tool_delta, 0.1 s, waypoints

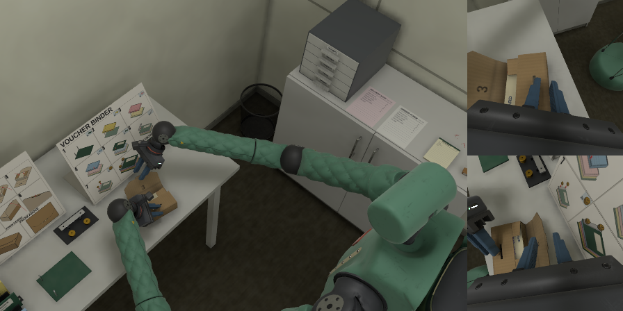R -246 1739 1120, -46 82 -34, -60 0 80, 30. L -167 1793 991, 56 71 43, 38 24 -89, 18. Base. Camera 1848, 5 82 57, 100 -7 0

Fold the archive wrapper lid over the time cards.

R497501504500501500500 L499500501500500499499 B500500500
